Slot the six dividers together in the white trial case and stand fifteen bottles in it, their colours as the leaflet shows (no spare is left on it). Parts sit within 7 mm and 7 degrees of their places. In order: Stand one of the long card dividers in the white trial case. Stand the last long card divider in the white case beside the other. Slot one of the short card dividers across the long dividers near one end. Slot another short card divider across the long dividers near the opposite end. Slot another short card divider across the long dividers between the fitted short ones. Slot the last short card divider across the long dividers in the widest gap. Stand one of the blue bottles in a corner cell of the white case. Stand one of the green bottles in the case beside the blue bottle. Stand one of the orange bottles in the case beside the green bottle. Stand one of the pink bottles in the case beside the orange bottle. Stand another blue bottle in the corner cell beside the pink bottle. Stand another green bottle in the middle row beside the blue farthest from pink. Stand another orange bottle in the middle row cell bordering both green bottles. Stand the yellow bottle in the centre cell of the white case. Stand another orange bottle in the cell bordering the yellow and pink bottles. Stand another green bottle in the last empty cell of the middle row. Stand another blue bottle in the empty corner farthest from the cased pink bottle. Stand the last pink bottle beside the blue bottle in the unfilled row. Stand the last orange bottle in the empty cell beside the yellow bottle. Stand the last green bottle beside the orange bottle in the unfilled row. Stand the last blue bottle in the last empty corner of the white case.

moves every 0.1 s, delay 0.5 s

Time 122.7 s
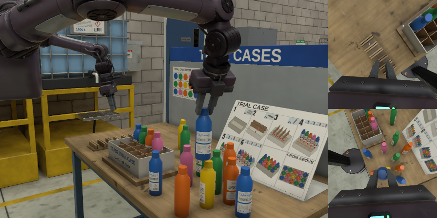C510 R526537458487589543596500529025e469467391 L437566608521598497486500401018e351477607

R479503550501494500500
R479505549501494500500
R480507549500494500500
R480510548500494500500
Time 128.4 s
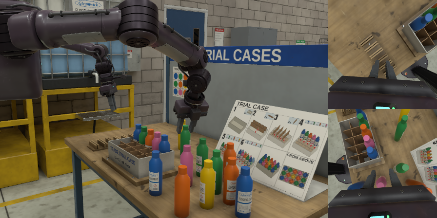C510 R520566507484589542594500535038e482479422 L437567608521598497486500401018e351477607

R514513485500507500500
R504513495500504500500
R499508499
hold
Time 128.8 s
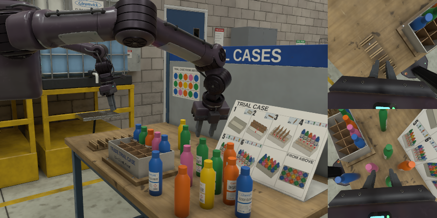C510 R536565492491589544598500519038e482479417 L437567608521598497486500401018e351477607

hold
hold
hold
hold
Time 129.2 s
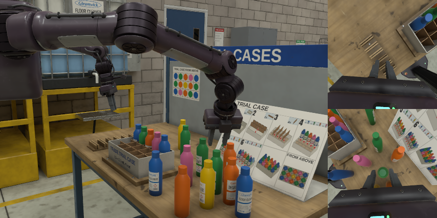C510 R544571484496589545600501508038e482483417 L437567608521598497486500401018e351477607

R498499500
R498499501
hold
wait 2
R498509498
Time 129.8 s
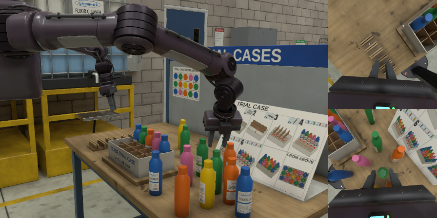C510 R544571484496589545600500508038e482483417 L437567608521598497486500401018e351477607

R498518498500500499500
R499520498
R500516499
R499508499
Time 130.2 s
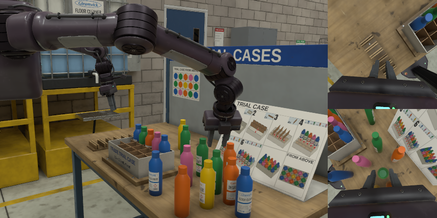C510 R543571485496589545600500508038e482483417 L437567608521598497486500401018e351477607

hold
hold
R499499499501500500483
R499499499
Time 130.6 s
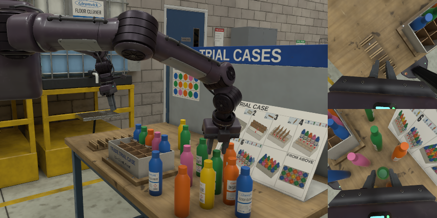C510 R543578484497589545600500508038e482486418 L437567608521598497486500401018e351477607

hold
hold
hold
hold
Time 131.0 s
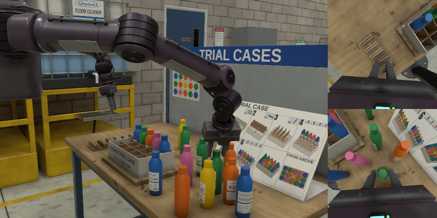C510 R543580484497589545600500508038e482487418 L437567608521598497486500401018e351477607

R498497499500500500495
R499485499500502500500
R499469499500504500500
R498456499500505500500
R496448500500507500500
R493446505500508500500e496477489
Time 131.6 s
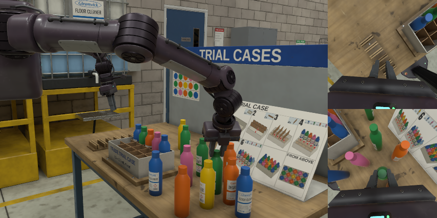C510 R543580484497589546600500508025e482488418 L437567608521598497486500401018e351477607

R488450510500508500500e495478491
R481457517500509500500
R474463523500509500500
R468471529501509500500
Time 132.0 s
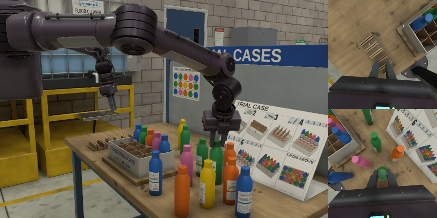C510 R543568484499589545600500503025e481482414 L437567608521598497486500401018e351477607

R464479532501508500500
R463485533500507500500
R463489534500507500500
R461491535501508501500
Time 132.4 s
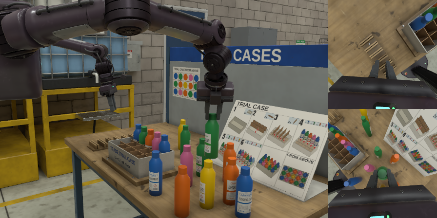C510 R537545490506589545599500488025e478471406 L437567608521598497486500401018e351477607

R461493535501508501500e505493523
R462495534500507500500
R462496534500507500500
R461498534500508500500
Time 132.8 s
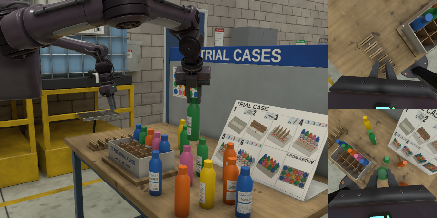C510 R523537503511589544597499477025e478470407 L437566608521598497486500401018e351477607

R461500534500508500500
R462502533501508500500
R462503533501507500500
R462505533500507500500
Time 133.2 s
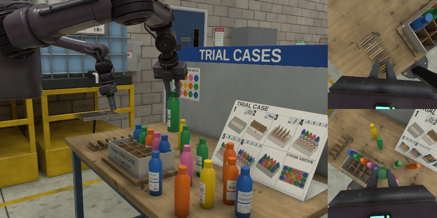C510 R507534519516589543594500466025e480467416 L437567608521598497486500401018e351477607

R462506533500508500500e491498550
R462508533501508500500e487498550
R463509532501507500500
R465513530500507500500
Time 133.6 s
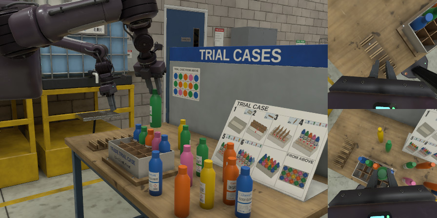C510 R487535537522589540588500453025e481466438 L437567608521598497486500401018e351477607

R470516525500507500500
R482517514500506500500
R494516503
R500509498501501500500
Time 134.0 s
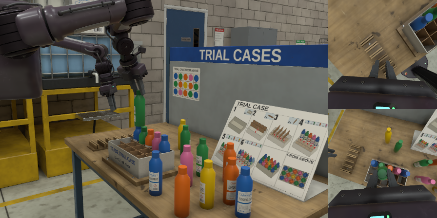C510 R473538550526589538583500444025e477465454 L437567608521598497486500401018e351477607

hold
hold
hold
R498508499
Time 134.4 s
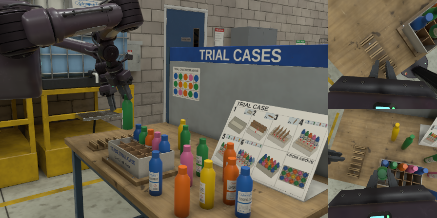C510 R460546562530589534576499436025e469469472 L437567609521598497486500401018e352477607

R499517499
R500519498
R500515498
R499512498500500500500
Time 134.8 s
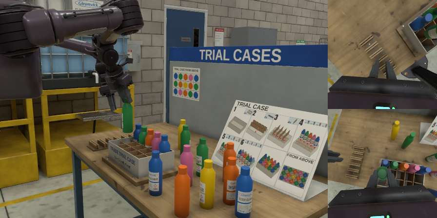C510 R460548561530589535576500435025e470470472 L437567608521598497486500401018e352477607

R498509498
R499508498
R500507498
R499504498
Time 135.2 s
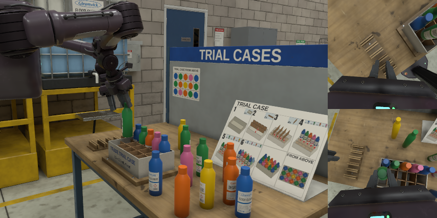C510 R460554562530589535576500435025e470473473 L437567608521598497486500401018e351477607

hold
hold
hold
hold
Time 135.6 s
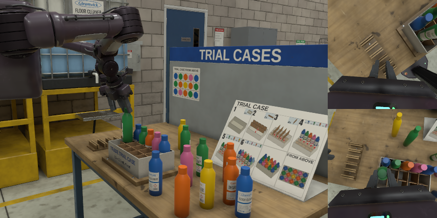C510 R460560562530589534576500435025e470476474 L437567608521598497486500401018e351477607

hold
R500498498
hold
R500498498
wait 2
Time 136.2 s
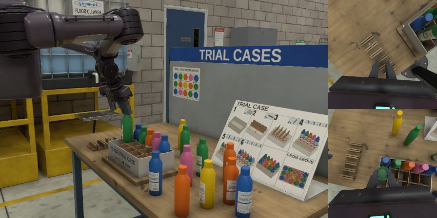C510 R460561562530589535576500435025e470476474 L437567608521598497486500401018e351477607

R499508498
R499518498
R500526498
R500529499
R499525498
R499519498
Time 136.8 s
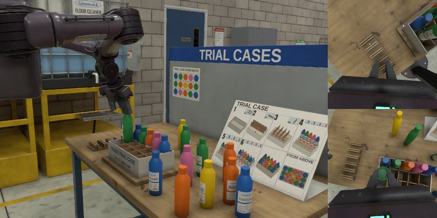C510 R460561562530589535576500435025e470476473 L437567608521598497486500401018e351477607

R499513498
R499507498500500500513
R500503498
hold
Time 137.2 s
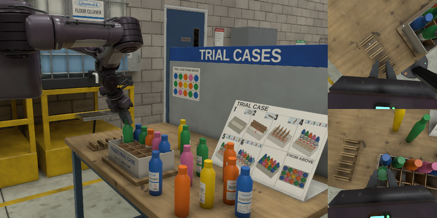C510 R460573562530589534576500435025e469482475 L437567608521598497486500401018e351477607

hold
hold
hold
R499497499
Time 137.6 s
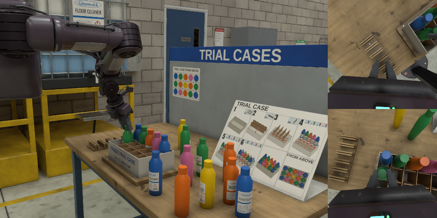C510 R460579561530589534576500435025e469486475 L437567608521598497486500401018e351477607

R499485498
R500473495500499500500e503483498
R507473481499498501500
R514480466498498502500
R519489456497497503500
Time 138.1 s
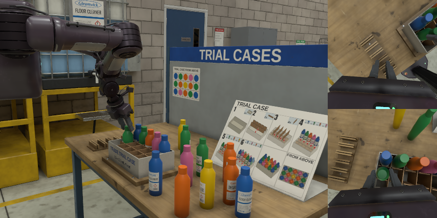C510 R461579561530589534576500435038e469486476 L437567608521598497486500401018e352477607

R521495452497497502500
R522498451498497502500
R521499452498497502500
R520499452497497502500e508494454
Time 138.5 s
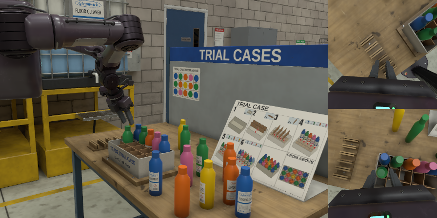C510 R462570558529589534577499436038e471480472 L437567608521598497486500401018e351477607

R520498452497497502500e504492455
R521498453498497502500
R522499452498497501500
R522499451497498501500
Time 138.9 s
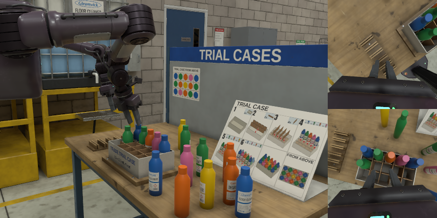C510 R471567538524592532580500440038e480476451 L437567608521598497486500401018e352477607

R521498451497498502500
R521498452497497502500
R520498452497497502500
R521499452498497501500e484499463
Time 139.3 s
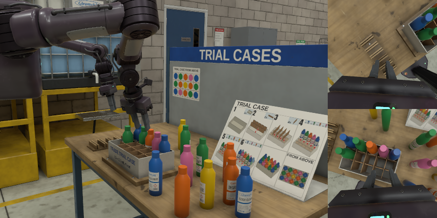C510 R481566518520593530583500444038e482474429 L437567608521598497486500401018e351477607

R522499452498497501500
R521498452497497501500
R521498452497497501500
R521498452497498502500
